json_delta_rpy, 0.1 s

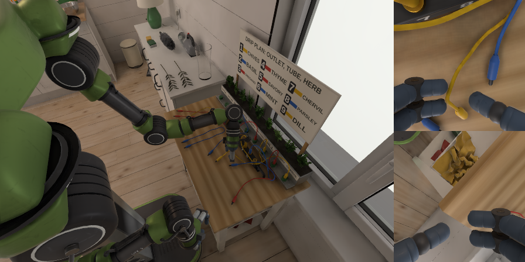R 271 -211 841, 44 22 -87, 52 73 45, 18, tips 0 -18 129, 12 17 130, -12 17 131. L 520 48 801, -6 3 -100, -38 -93 -1, 21, tips 0 18 130, 12 -20 131, -12 -20 131. Base. Camera 243 -390 1608, 18 62 -77, 92 -38 -9

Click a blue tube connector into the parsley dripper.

{"left": {"position": {"x": 0.7, "y": -7.3, "z": 2.6}, "grip": 0.15, "middle": {"middle_x": 0.0, "middle_y": 0.9, "middle_z": 0.0}}}
